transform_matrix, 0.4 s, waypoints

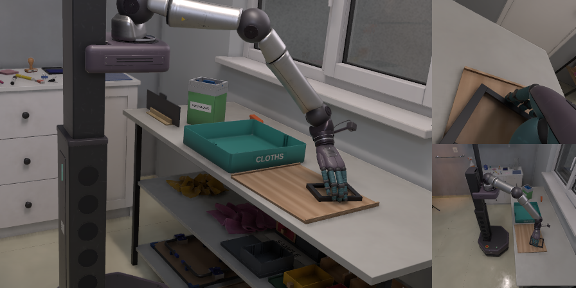R 578 -388 23, 9 -4 -100, -24 -97 2, 96, tips 16 -13 123, 21 108 123, 4 107 125, -13 106 121, -27 98 106. Base. Camera -488 -1629 660, 44 84 -31, 90 -44 7
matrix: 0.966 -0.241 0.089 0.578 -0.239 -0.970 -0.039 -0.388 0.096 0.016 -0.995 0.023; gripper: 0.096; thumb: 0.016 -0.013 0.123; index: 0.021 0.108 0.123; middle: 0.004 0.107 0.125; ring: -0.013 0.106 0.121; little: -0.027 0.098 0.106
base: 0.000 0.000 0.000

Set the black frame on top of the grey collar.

matrix: 0.967 -0.241 0.088 0.576 -0.238 -0.970 -0.039 -0.384 0.095 0.017 -0.995 0.035; gripper: 0.091; thumb: 0.015 0.000 0.126; index: 0.020 0.099 0.126; middle: 0.004 0.104 0.126; ring: -0.013 0.103 0.122; little: -0.028 0.101 0.104
